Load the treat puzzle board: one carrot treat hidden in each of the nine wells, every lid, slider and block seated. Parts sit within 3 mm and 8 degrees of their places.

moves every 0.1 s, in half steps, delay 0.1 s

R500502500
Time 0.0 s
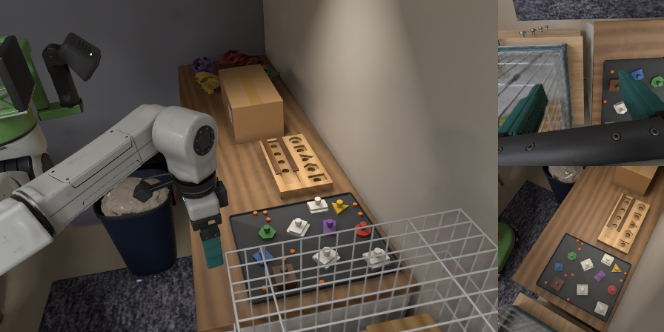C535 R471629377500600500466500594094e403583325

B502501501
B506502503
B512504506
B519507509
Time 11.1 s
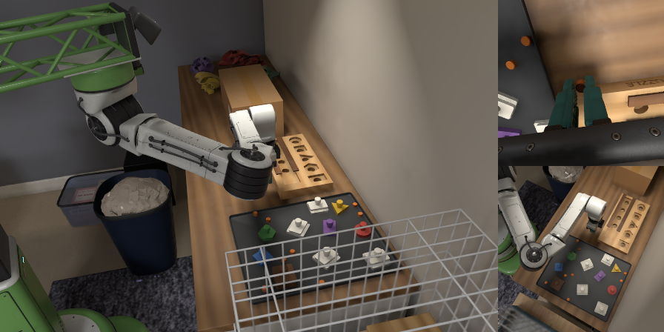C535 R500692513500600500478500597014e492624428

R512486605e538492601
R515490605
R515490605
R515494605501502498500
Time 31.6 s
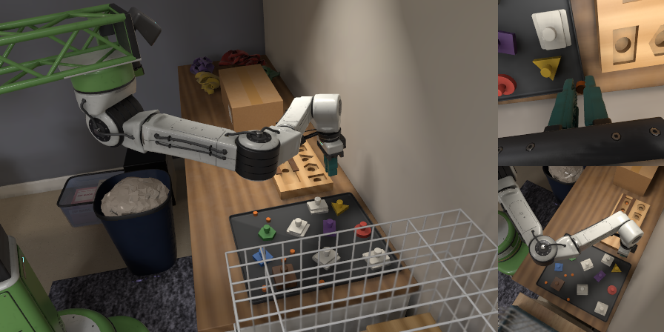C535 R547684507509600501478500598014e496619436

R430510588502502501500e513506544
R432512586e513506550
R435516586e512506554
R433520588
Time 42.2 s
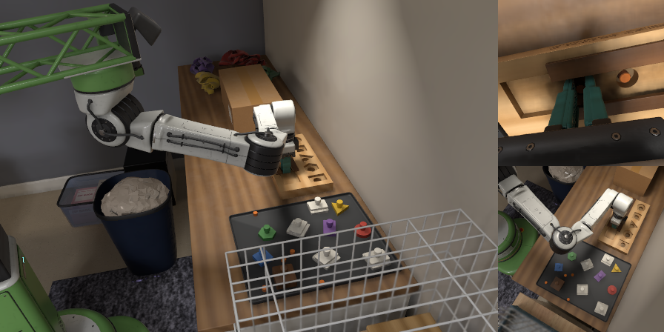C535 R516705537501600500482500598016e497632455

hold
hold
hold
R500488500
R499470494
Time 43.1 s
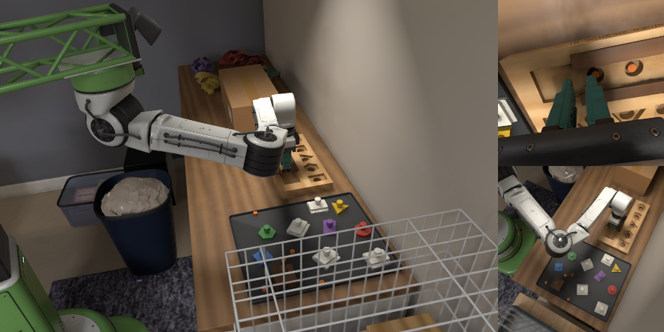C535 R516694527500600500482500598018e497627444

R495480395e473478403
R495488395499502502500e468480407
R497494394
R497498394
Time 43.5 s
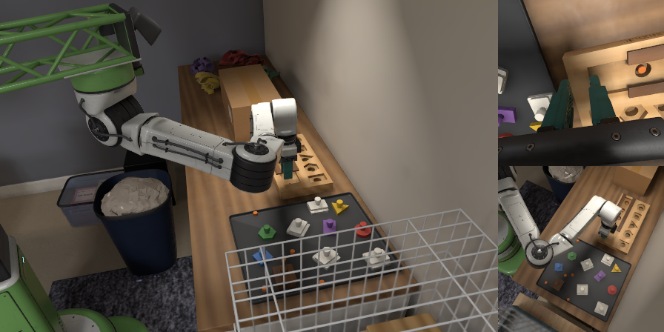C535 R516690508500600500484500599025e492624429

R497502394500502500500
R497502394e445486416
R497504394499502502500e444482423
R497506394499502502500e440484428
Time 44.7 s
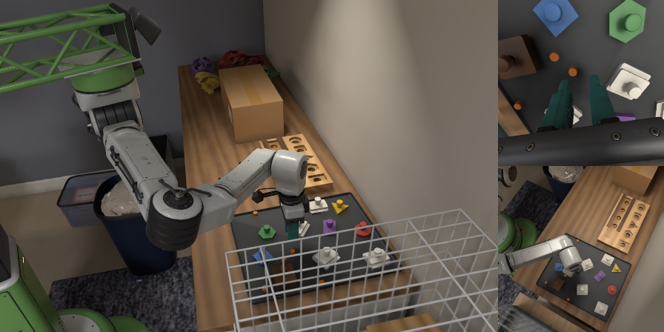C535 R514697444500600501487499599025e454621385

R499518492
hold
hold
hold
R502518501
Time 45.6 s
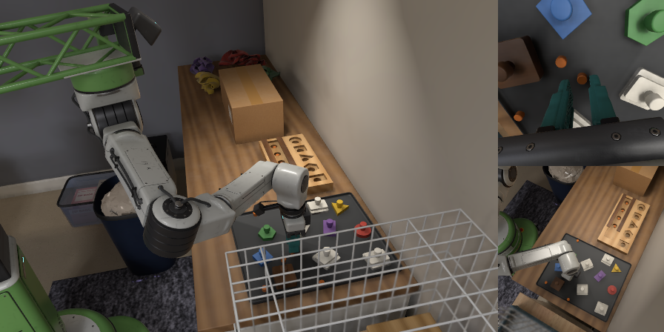C535 R515704443500600500487500599025e454626386

R500518500
hold
hold
R499502502
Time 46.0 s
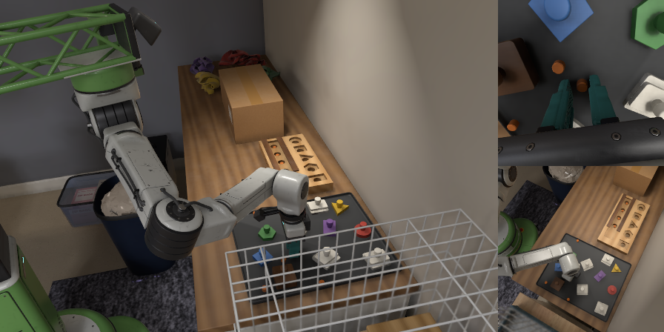C535 R515708443500600500487500599025e454628387

R499502502500500500487
hold
hold
hold
hold
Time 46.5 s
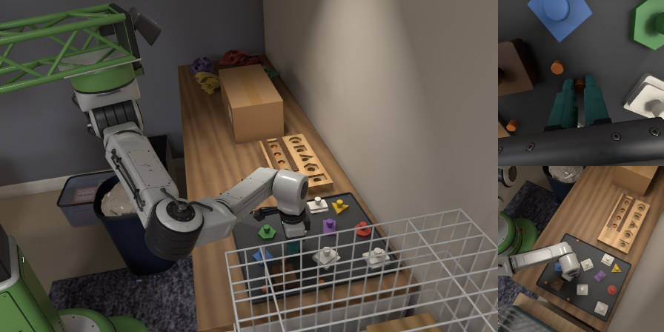C535 R515708443500600500487500599014e454628387

hold
R500504500500500500497
R500506500
R500508500
hold
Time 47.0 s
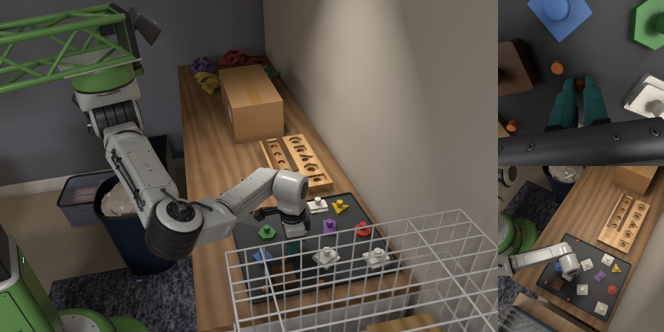C535 R515708443500600500487500599014e454628387

hold
R500488500
R500468503500504500500
R504446514500516500500
R510436529500528500500
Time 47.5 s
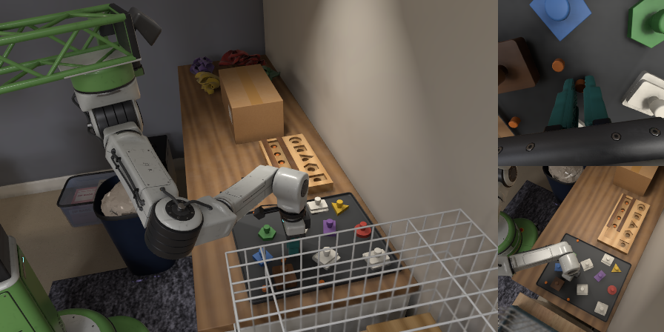C535 R515705443500600500488500599014e454626386

R517438545500534500500e537472518
R521448559500536500500e550474528
R525460570500538500500
R527468574500538500500
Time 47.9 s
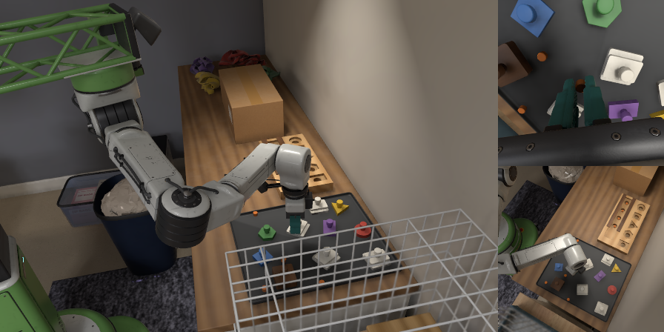C535 R519691454500600500514500599014e463621391

R529476578500538500500
R529482578500538500500
R529490581500538500500
R529494581500538500500e555496558
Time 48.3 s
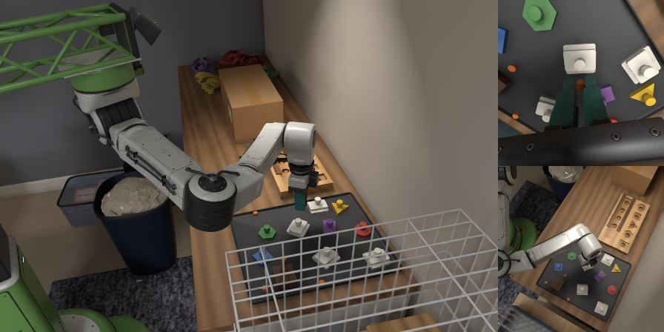C535 R524686468500600500538500592014e472622400

R529496581500538500500
R531498579500538500500
R529504581501538498500
R529506581501538498500
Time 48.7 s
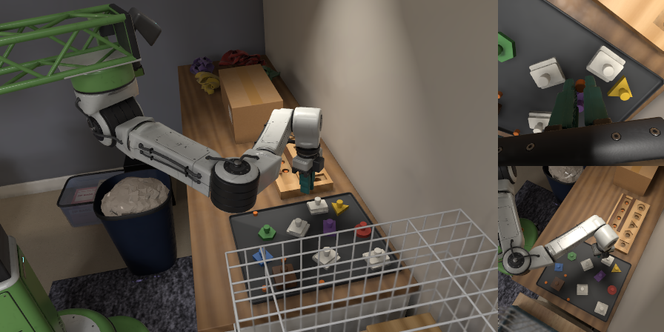C535 R531685487499600500565501576014e486624417

R529510581501538498500
R531512579500538500500e536504576
R529518578500538500500e533502579
R529522578500538497500
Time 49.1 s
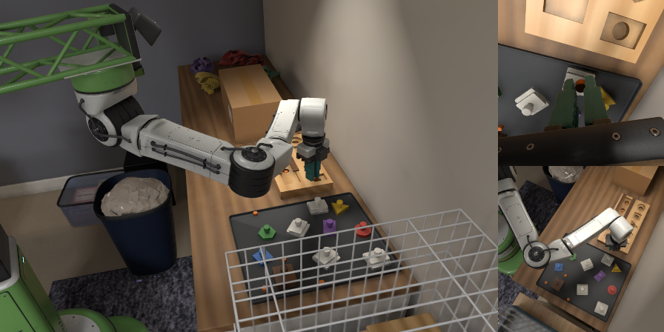C535 R537687505499600500584501555014e494625433

R526530573500534497500
R523536563501530498500
R515538541501520498500
R508534519
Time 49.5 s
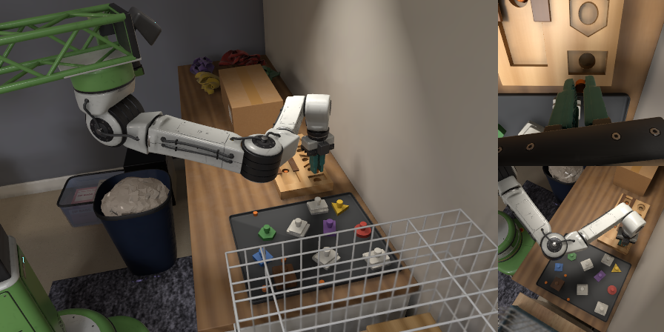C535 R542692518500600500594500535014e496629445

R503522505
R502510501500500500500
R500502500
hold
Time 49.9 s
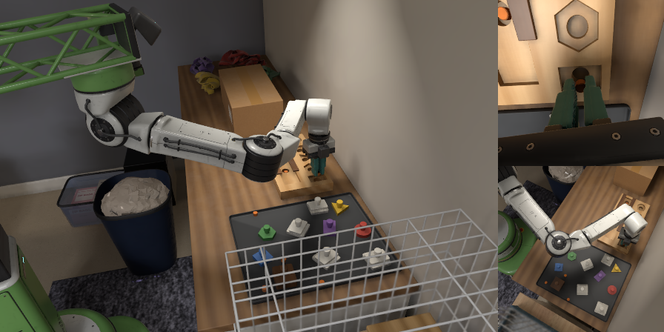C535 R543697520500600500595500531014e496631449

hold
R500514500e500496497
R499528502
R497534500
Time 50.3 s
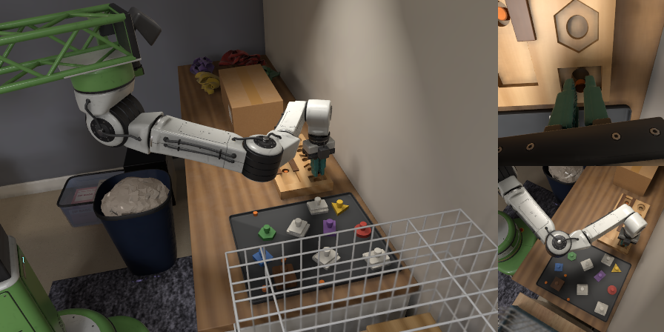C535 R543699520500600500595500532014e496631449

R500532500
R500524500
R499514502500500500503
hold
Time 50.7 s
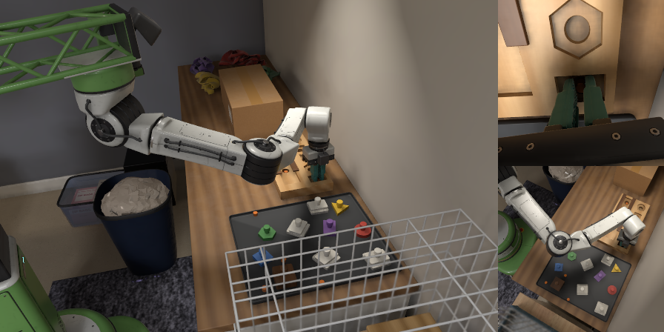C535 R543704521500600500595500532014e496634450

hold
hold
hold
hold
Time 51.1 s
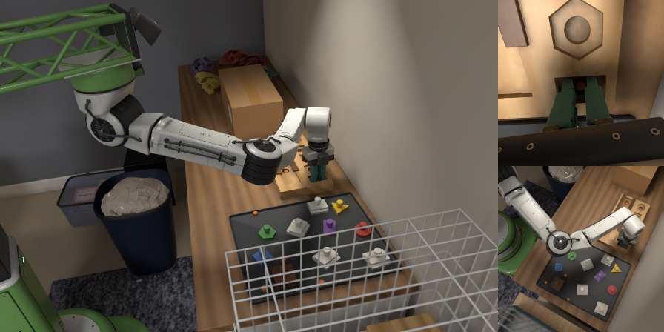C535 R543704521500600500595500532017e496635450

hold
R498486499
R497468495500498500500
R489452475500488500500e502468466
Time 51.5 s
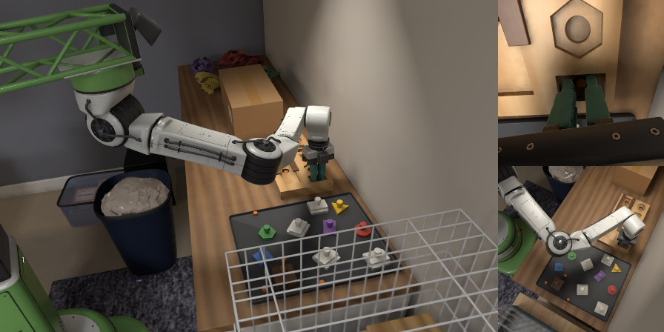C535 R542701520500600500595500532017e496633449

R481450454500476500507e495462439
R475458433500466500500
R468472425500462503500
R465484422500462503500
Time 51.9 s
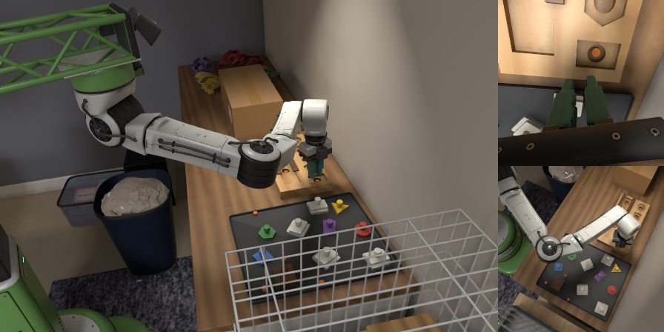C535 R537692508500600500585500552024e493628434

R465490420500462500500e469484421
R465494417500460500500e464482418
R465496417499460502500e461482424
R466500418499462502500e459484430
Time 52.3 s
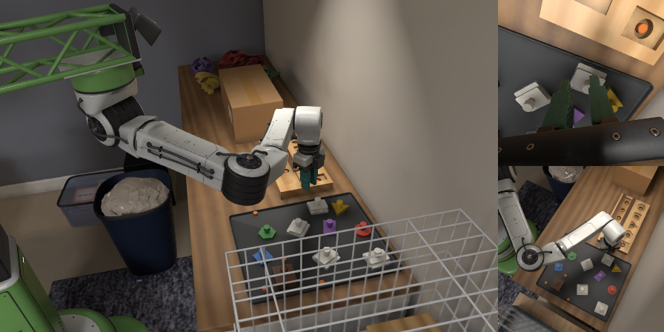C535 R531690493501600500570499572024e488626421

R466502418499462502500e455486432
R466502418500462500500e447486428
R465504420500462500500e445482432
R466506418499462502500
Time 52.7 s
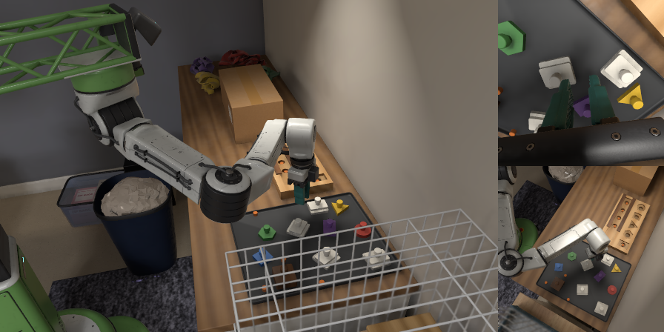C535 R524690475501600500547499588024e478624406

R466508418499462502500
R466510418499462502500
R464510418500460500500
R465514420502460501500
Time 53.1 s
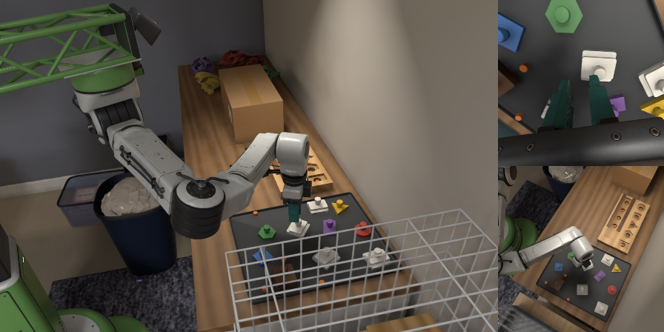C535 R516691456501600500517500599024e462621390

R465516420499462502500e437478456
R468520422499466502500
R472524430500470500500
R480528452500480500500
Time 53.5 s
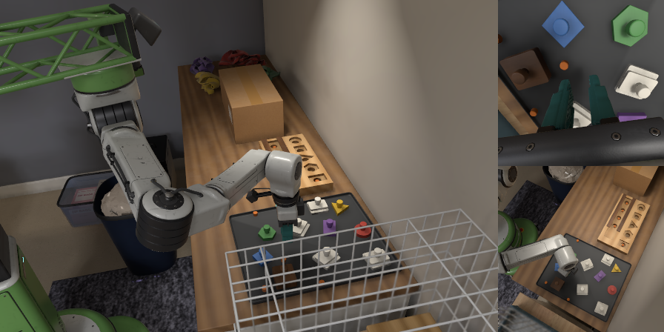C535 R510694441500600500494500600024e452619384

R488528474
R496520489500498500500
hold
R500502500
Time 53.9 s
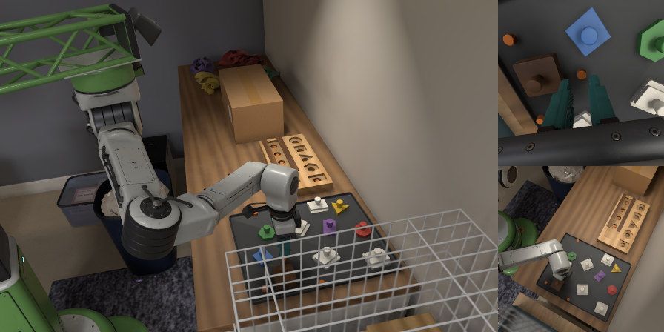C535 R508699436500600500487500599024e445620381

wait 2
R500516500
R500532503
R500542503
R500542500
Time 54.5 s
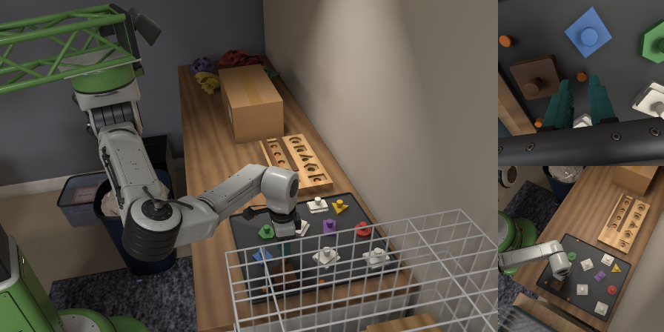C535 R508703437500600500487500599024e446624382

R500530500
R500518500
hold
R500504500
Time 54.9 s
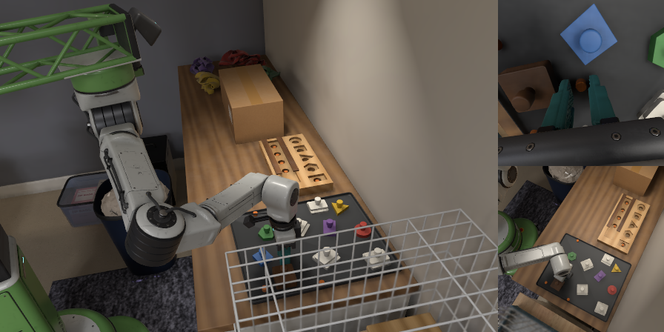C535 R508708437500600500487500599024e446626382

hold
R500502500500500500488
hold
hold
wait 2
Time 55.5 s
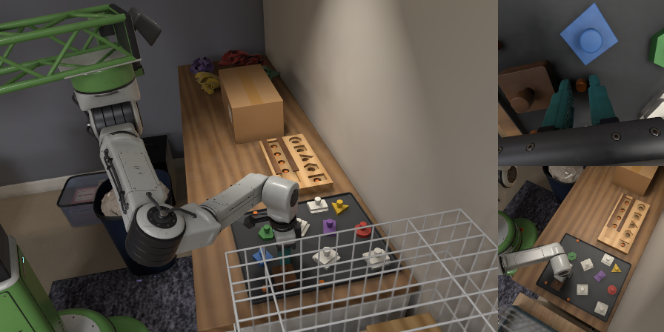C535 R508708437500600500487500599015e446627382

hold
R500504500
R499506502
R499508502500500500497
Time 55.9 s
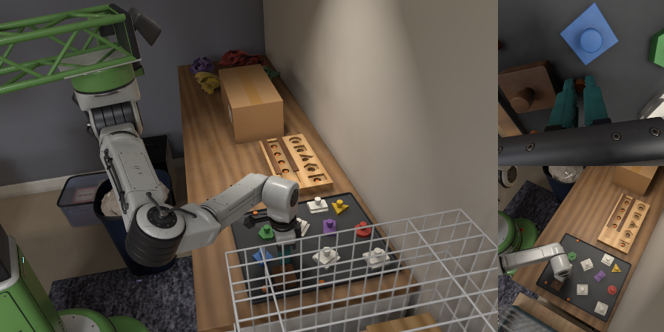C535 R508708437500600500487500599014e446627382

hold
hold
R499490502
R501472506e507472498
R508450525500504500500e523462503
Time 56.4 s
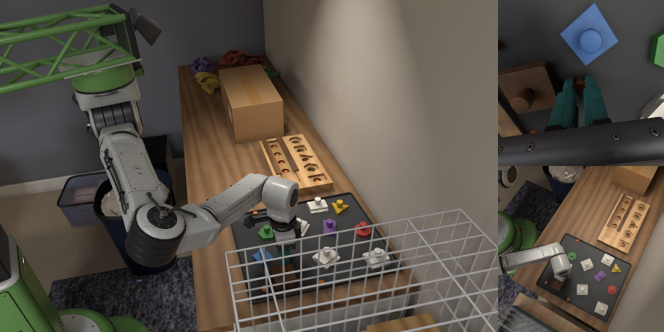C535 R508708437500600500487500599014e446626382

R516442550500508500500
R523446573500510500500
R529456588500512500500
R531468598500514500500
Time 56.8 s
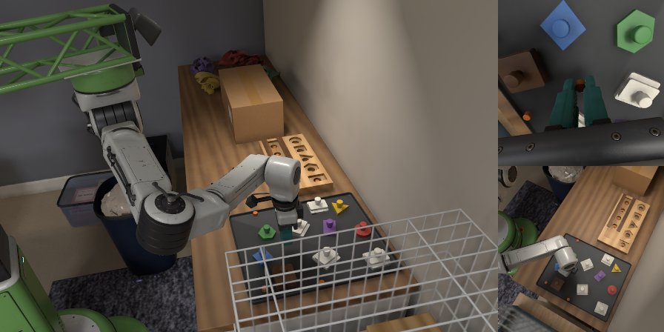C535 R512695448500600500493500600014e457621387

R531476601500514500500
R531480601500514500500e577494561
R531484601502512501500e576492568
R534488600500512500500e571496571
